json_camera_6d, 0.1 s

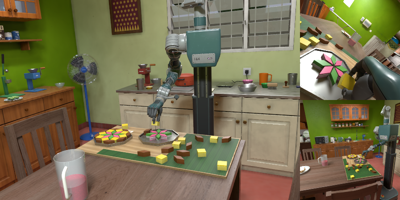R 33 131 1518, -11 99 -12, -44 -16 -88, 19, tips 15 22 124, 15 68 125, 7 43 71, -10 40 63, -21 40 57. Base. Camera 1302, -6 -97 -22
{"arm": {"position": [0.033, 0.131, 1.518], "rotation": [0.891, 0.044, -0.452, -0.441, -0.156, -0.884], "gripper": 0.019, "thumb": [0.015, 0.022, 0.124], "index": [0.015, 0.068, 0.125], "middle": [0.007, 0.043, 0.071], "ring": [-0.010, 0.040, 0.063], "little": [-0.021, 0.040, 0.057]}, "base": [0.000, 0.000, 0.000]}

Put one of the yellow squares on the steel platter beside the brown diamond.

{"arm": {"position": [0.033, 0.136, 1.517], "rotation": [0.891, 0.044, -0.452, -0.441, -0.157, -0.884], "gripper": 0.004, "thumb": [0.015, 0.025, 0.124], "index": [0.015, 0.065, 0.125], "middle": [0.007, 0.043, 0.071], "ring": [-0.010, 0.041, 0.063], "little": [-0.021, 0.039, 0.057]}, "base": [0.000, 0.000, 0.000]}
